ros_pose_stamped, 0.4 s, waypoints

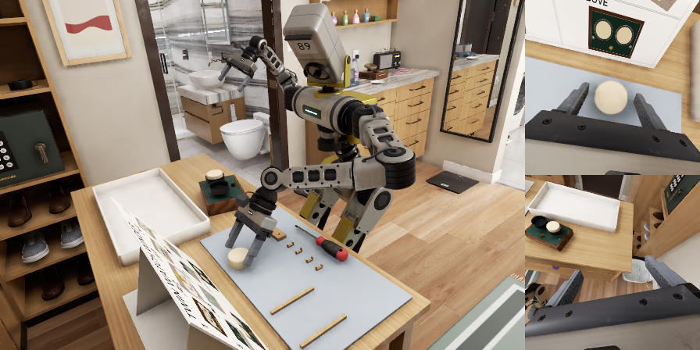R 266 -391 1155, 73 7 -68, 38 -86 33, 110. L 552 328 864, 62 10 -78, 16 -99 0, 80. Base. Camera 751 995 1408, -36 -83 -43, -90 43 -8
right_pose: {position: {x: 0.2661, y: -0.3914, z: 1.1553}, orientation: {x: 0.880, y: 0.250, z: 0.396, w: 0.074}}
right_gripper: {position: 0.1100}
left_pose: {position: {x: 0.5518, y: 0.3282, z: 0.8640}, orientation: {x: -0.941, y: -0.074, z: -0.330, w: 0.026}}
left_gripper: {position: 0.0804}
base: {forward: 0.0000, left: 0.0000, turn_left: 0.000}

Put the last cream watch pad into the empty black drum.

right_pose: {position: {x: 0.2670, y: -0.3913, z: 1.1556}, orientation: {x: 0.880, y: 0.250, z: 0.396, w: 0.074}}
left_pose: {position: {x: 0.5517, y: 0.3282, z: 0.8640}, orientation: {x: -0.941, y: -0.071, z: -0.330, w: 0.026}}
left_gripper: {position: 0.0404}
